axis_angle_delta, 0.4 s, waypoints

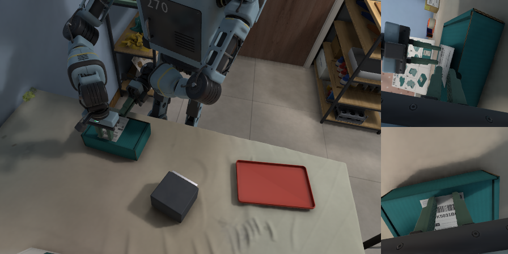R 490 -16 83, 1 -1 -100, 25 -97 1, 29. L 370 -31 91, 96 4 -27, -27 -6 -96, 11. Base. Camera 866 504 863, -58 -28 -77, -50 86 7

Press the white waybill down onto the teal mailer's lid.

right position: 0.0 0.0 -0.6; rotation: -0.92 0.36 -0.16 0.4; gripper: 3.0
left position: -2.5 -1.0 -1.8; rotation: -0.23 0.97 0.03 9.8; gripper: 0.0
base: 0.0 0.0 0.0
